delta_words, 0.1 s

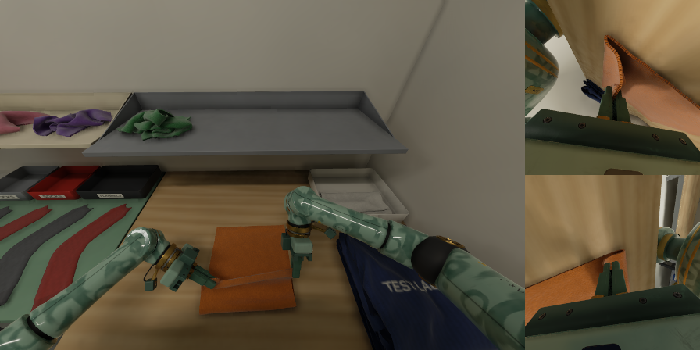R 95 539 207, -4 86 -51, 6 -50 -86, 3. L -144 548 183, 79 55 -25, -3 45 89, 3. Base. Head 0 40. Camera 610, 0 64 76, 100 0 0

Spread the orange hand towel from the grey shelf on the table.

R left 1 down 20 away 12 tipnear 6 ccw 1 tipright 1 close 2 L left 3 down 15 away 11 tipnear 5 cw 1 close 3 B500500500
